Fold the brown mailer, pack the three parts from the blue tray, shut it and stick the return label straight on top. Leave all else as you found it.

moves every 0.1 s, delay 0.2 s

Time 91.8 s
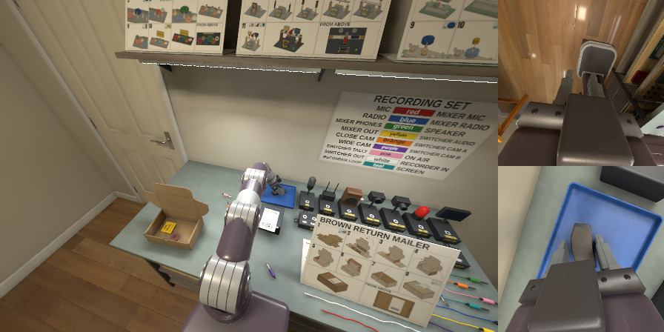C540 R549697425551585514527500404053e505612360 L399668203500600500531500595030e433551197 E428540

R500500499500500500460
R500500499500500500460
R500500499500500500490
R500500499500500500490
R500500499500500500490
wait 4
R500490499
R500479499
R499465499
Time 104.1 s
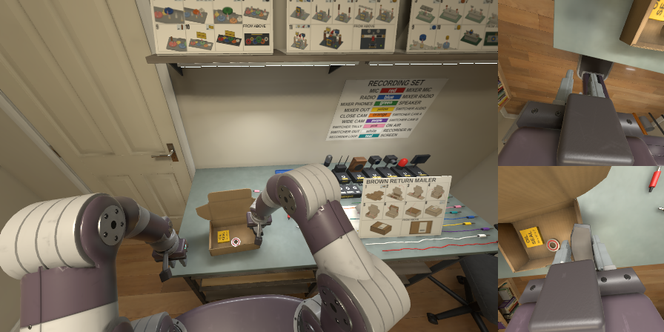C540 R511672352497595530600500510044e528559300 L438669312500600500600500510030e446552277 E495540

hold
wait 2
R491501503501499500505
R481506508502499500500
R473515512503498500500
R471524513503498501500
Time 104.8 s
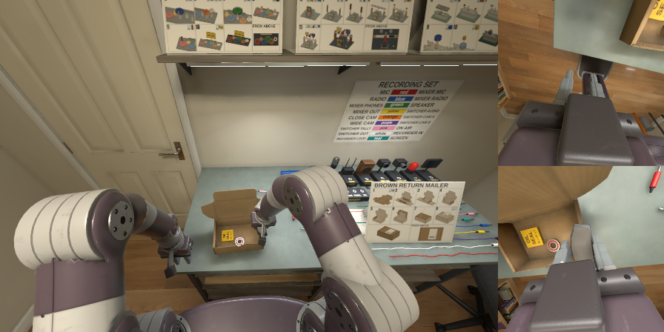C540 R512673352498595530600500508044e529560300 L439669313500600500600500508030e447552279 E496540

R479533509503498501500
R488538505504498501500
R496536501504498501500
R499529498503498501500
R501520498
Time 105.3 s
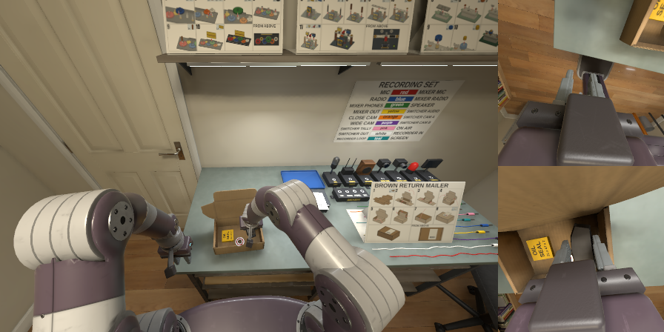C540 R501688358497594535599499511044e522576304 L440669313500600500600500507030e447552278 E496540

R501513498
R501506498
R500502499
R500500499
hold
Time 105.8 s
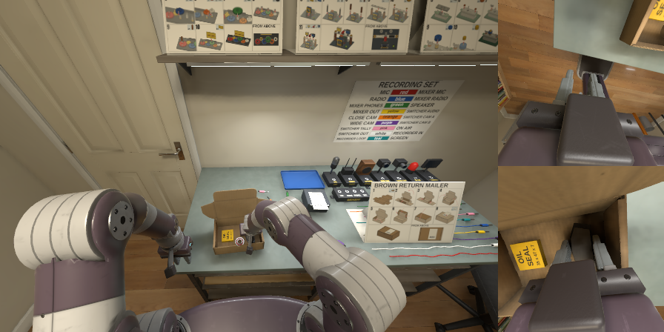C540 R501698358496593537599500512044e522587303 L439669313500600500600500508030e447552279 E496540

R501501499500500500510 L500499501500502499515
R501501499500500500509 L500496510502512497500e496499507
R500498499e500501500 L499494521503522494500e493499512
R500489499e501490498 L497491534504527493500e495500508
R500477498 L496489543505528492500
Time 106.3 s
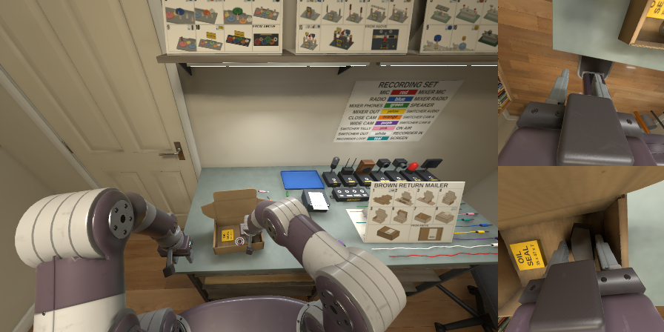C540 R501699358496593537599500512053e522588304 L439669317503600501600497496045e445553282 E496540

R501464497 L495487547507528492500
R501455496500499500500 L495487548508528493500
R503452495498491499500 L495487548508527494500
R505453495496483498500 L495488546509525494500
R512465497496481498500e509458509 L498491538509522495500e493509512
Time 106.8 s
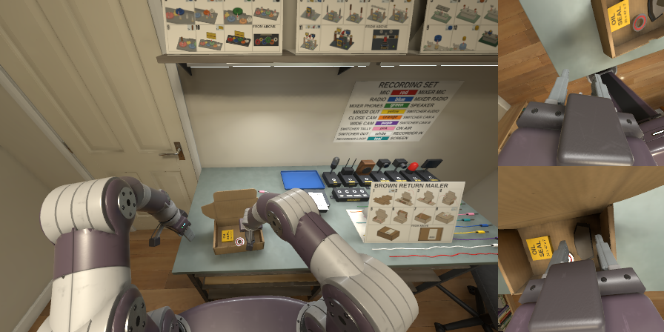C540 R501685357495593537599500513053e523575300 L437664337517598505586488451045e441556289 E496540

R520479498497483499500 L501494527507518496500
R526486498498485499500 L504495521506515497500
R531488499498485499492 L505497519507515497500e496505513
R538488499498481499500e516499493 L509498517510520496500e496505512
R544489499498478500500 L512500514511521496500
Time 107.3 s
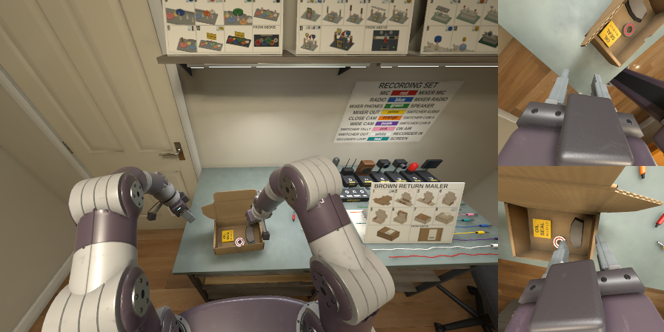C540 R508670355487595529591499542053e529556303 L436660356528596509560490421045e437563298 E496540

R549490500498476501500 L508500508507513497500
R548490504499475501500
R539488516499474501500 L501499499501500500500
R526488529500474501500
R510492535501475502500 L500500500
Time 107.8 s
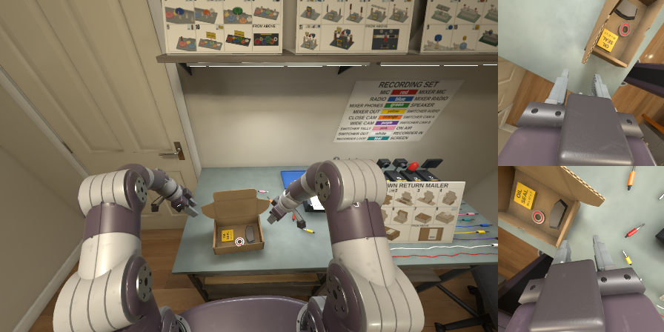C540 R530663357476595519567501574045e545555300 L439659362535593512537498407045e436565302 E496540

R495496533501475503500
R487499524502475504500
R485500514503478504500
R490500505502487503500
hold
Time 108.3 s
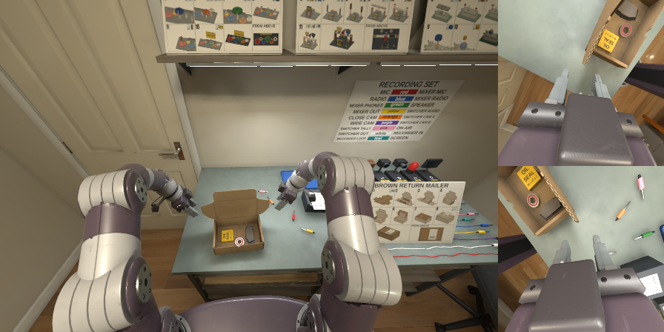C541 R534660372466594506525503597045e550563313 L439659362535593513538499407045e436564302 E496540

R500499499501500500500
hold
hold
R488501498501493500500 L512501502501507500500
R476502497501487500500 L524503505502513500500
